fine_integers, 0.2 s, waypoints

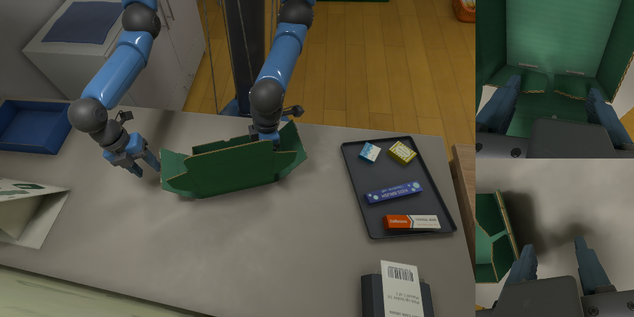R 628 -209 107, 8 22 -97, 30 -93 -18, 47. L 525 125 78, 0 1 -100, -96 -28 0, 80. Base. Camera 911 143 719, -47 -14 -87, -11 99 -9
62805,-20865,10708,-28992,-4416,-1625,4730,52490,12472,7802,-25137,18782,78,8002,0,0,0

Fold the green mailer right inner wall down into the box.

62394,-18858,10440,-28477,-4263,-1433,5430,52431,12593,6597,-25282,18862,205,8059,2,3,-1
